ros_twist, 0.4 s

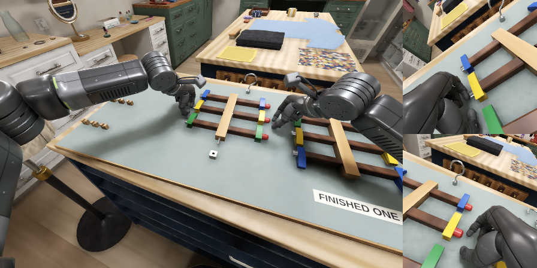R 585 -162 31, 7 36 -93, 98 -18 0, 10, tips 15 29 124, 15 65 126, 6 43 71, -10 41 62, -22 40 56. L 630 130 16, -1 -6 -100, -98 18 0, 8, tips 18 -31 107, 18 -64 107, 7 -44 74, -10 -40 66, -22 -39 59. Base. Camera 158 12 391, 69 11 -72, 14 -99 -2

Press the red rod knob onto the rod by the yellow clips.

right_twist: {linear: {x: -0.014, y: 0.006, z: -0.001}, angular: {x: -0.08, y: 0.02, z: 0.02}}
right_gripper: {position: 0.011}
right_thumb: {thumb_x: 0.000, thumb_y: 0.000, thumb_z: 0.000}
right_index: {index_x: 0.000, index_y: 0.000, index_z: 0.000}
right_middle: {middle_x: 0.000, middle_y: 0.000, middle_z: 0.004}
right_ring: {ring_x: 0.000, ring_y: 0.000, ring_z: 0.007}
right_little: {little_x: 0.000, little_y: 0.000, little_z: 0.005}
left_twist: {linear: {x: 0.000, y: 0.000, z: 0.000}, angular: {x: 0.00, y: 0.00, z: 0.00}}
left_gripper: {position: 0.008}
left_thumb: {thumb_x: 0.000, thumb_y: 0.000, thumb_z: 0.000}
left_index: {index_x: 0.000, index_y: 0.000, index_z: 0.000}
left_middle: {middle_x: 0.000, middle_y: 0.000, middle_z: 0.000}
left_ring: {ring_x: 0.000, ring_y: 0.000, ring_z: 0.000}
left_little: {little_x: 0.000, little_y: 0.000, little_z: 0.000}
cmd_vel: {linear: {x: 0.000, y: 0.000}, angular: {z: 0.000}}
